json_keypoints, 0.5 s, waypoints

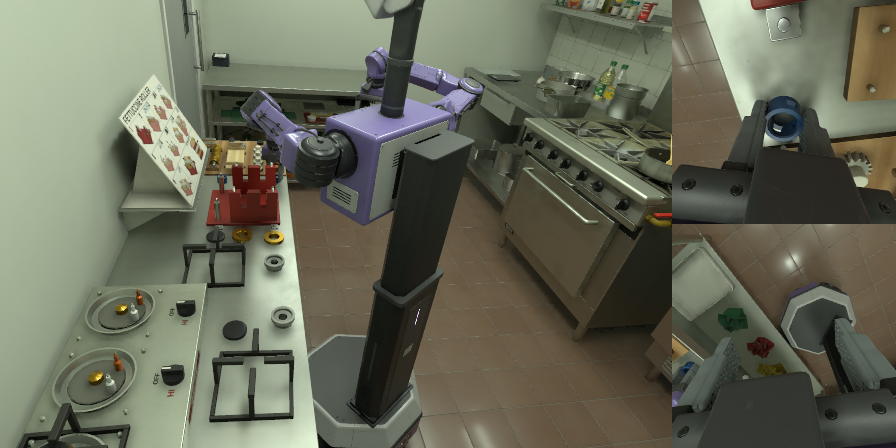R 386 -350 247, 0 0 -100, -87 -50 0, 94. L 559 -30 22, 0 0 -100, 84 55 0, 34. Base. Camera -563 885 771, 55 -63 -55, -72 -69 9
{"right": {"points": [385.5, -350.6, 367.0, 435.2, -321.6, 247.2, 336.4, -378.6, 246.7]}, "left": {"points": [559.3, -30.6, 141.6, 582.0, -15.6, 21.6, 536.8, -45.0, 21.5]}, "base": [0.0, 0.0, 0.000]}

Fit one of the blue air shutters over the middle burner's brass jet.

{"left": {"points": [559.5, -30.8, 178.4, 568.0, -25.0, 58.4, 551.3, -35.9, 58.4]}}
